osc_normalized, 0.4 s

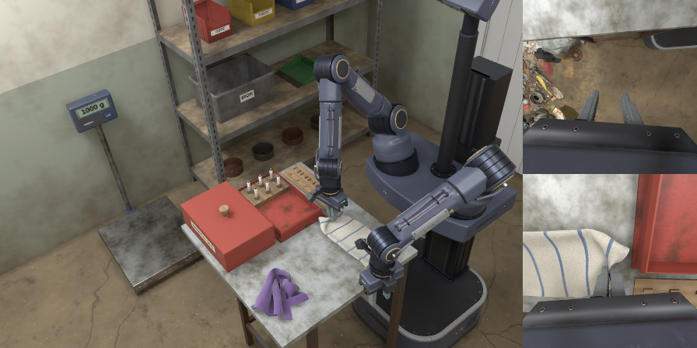R 388 -123 21, 0 7 -100, 9 -99 -7, 3. L 555 265 122, 0 0 -100, -99 16 0, 36. Base. Camera 1198 813 1301, -38 -66 -65, -82 57 -9

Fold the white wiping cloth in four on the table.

[-0.028, 0.320, 0.346, -0.027, -0.001, -0.015, 1.00, 0.000, -0.001, 0.000, 0.000, 0.000, 0.000, 0.34, 0.000, 0.000, 0.000]
